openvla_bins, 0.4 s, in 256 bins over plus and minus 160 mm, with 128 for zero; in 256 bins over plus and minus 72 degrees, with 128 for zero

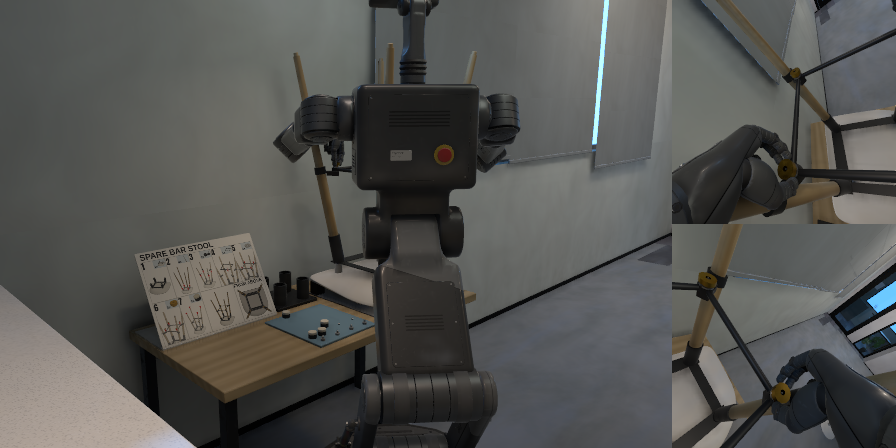R 344 -225 2107, 4 98 20, 39 -20 90, 26, tips 14 29 124, 24 70 125, 6 69 125, -9 40 63, -21 39 58. L 0 -225 2117, -3 98 20, -29 19 -94, 26, tips 17 -28 124, 24 -69 125, 6 -70 125, -10 -40 64, -22 -40 58. Base. Camera 1266, 0 -98 -21

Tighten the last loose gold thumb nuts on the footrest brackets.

129 128 128 125 52 112 66 128 127 128 128 126 128 128 127 128 128 128 129 128 128 129 129 128 128 130 52 112 69 127 128 128 128 129 128 128 130 128 128 128 129 128 128 129 128 128 128
